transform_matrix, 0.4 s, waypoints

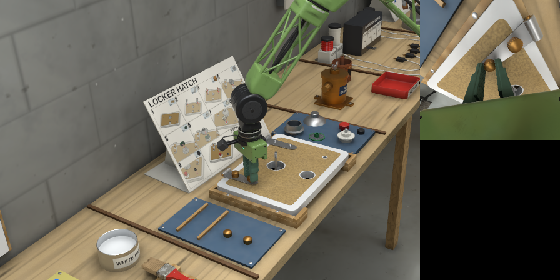R 858 17 53, 0 0 -100, 32 -95 0, 21. Base. Camera 1112 1420 979, -9 -87 -48, -99 14 -7
matrix: 0.947 0.322 0.003 0.858 0.322 -0.947 0.004 0.017 0.004 -0.003 -1.000 0.053; gripper: 0.021
base: 0.000 0.000 0.000

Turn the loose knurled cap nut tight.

matrix: 0.982 0.186 0.003 0.858 0.186 -0.982 0.003 0.017 0.004 -0.002 -1.000 0.052; gripper: 0.036
